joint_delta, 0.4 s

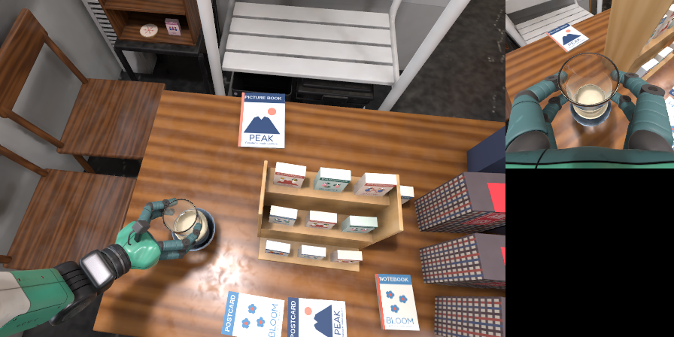R joints 15 35 137 72 -54 82, 409 -292 184, 12 -82 -56, -99 -14 0, 64, tips 19 -41 146, 18 39 146, -18 39 146, -18 -40 146. Torso joints 758. Camera 187 -326 837, 31 -24 -92, -62 -79 -1

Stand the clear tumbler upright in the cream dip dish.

R501541499472488546485t500517497i500476495m500476495r500524495
